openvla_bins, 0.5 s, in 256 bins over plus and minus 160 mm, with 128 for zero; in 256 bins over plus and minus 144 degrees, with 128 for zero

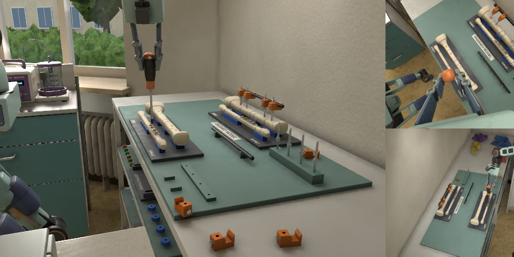R -120 -184 962, 1 78 63, 100 0 0, 32. Base. Camera 357, 0 -96 -29

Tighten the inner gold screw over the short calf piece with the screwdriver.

138 132 111 128 95 118 1 128 128 128
